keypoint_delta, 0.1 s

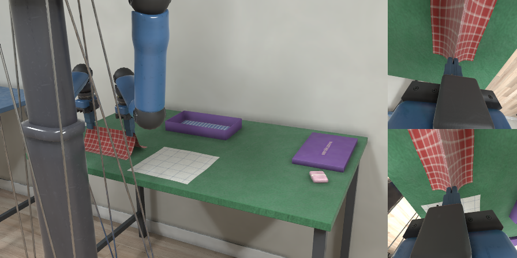R -262 583 1592, 3 100 6, 48 -6 88, 2. L -438 583 1688, 3 100 6, -48 7 -87, 2. Base. Camera 667, -1 34 94, 100 2 0

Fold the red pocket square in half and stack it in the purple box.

R509459516513499522508497514 L509459517512499522508497513 B500500500
